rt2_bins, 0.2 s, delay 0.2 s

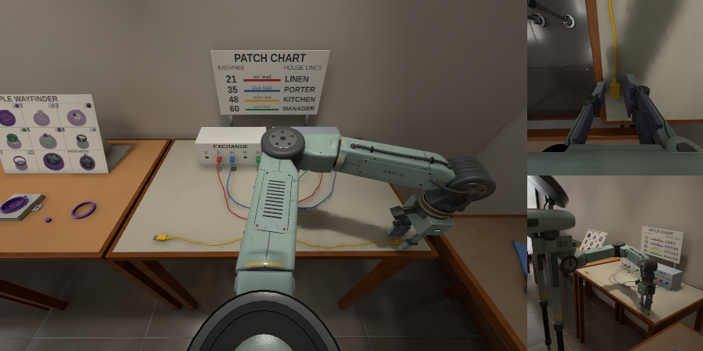R 504 -394 34, 0 0 -100, 100 -2 0, 30. Base. Head 0 45. Camera 237 0 551, 71 0 -70, 0 -100 0

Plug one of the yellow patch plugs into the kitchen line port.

0 128 128 126 128 128 128 255 128 128 128 128 128
